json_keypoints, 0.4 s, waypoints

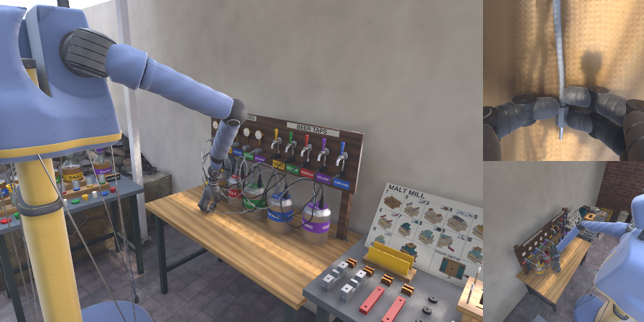R 679 13 6, -6 16 -98, -97 -22 2, 5, tips 0 -16 159, 15 8 160, -15 14 161. Base. Camera -212 -1355 845, 61 73 -31, 77 -64 2
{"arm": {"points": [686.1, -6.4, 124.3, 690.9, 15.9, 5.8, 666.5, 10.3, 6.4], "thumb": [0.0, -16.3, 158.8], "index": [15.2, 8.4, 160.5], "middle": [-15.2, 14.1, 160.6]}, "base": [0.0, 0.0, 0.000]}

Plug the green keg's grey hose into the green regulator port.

{"arm": {"points": [652.7, -9.0, 186.3, 654.7, 12.4, 67.8, 635.2, 8.0, 68.4], "thumb": [0.0, 3.7, 145.9], "index": [15.2, -8.6, 150.5], "middle": [-15.2, -3.5, 150.8]}, "base": [0.1, 0.0, 0.000]}
